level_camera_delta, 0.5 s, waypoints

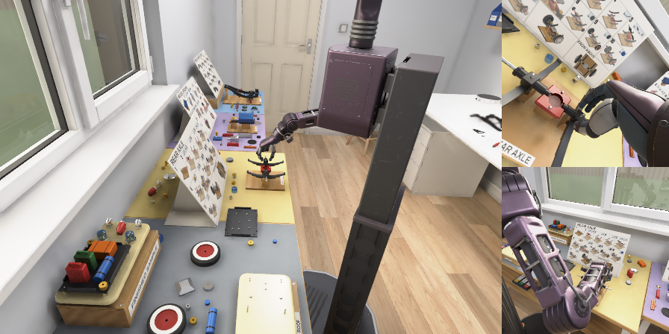R 89 646 1185, 0 100 1, -100 0 4, 24, tips 12 21 104, 20 58 105, 5 58 105, -8 35 50, -18 34 45. Base. Camera 734, 2 50 86, 100 -3 0

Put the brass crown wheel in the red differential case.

R501458514500500500502t500499500i500501500m500499500r500500504l501499504 B500500500
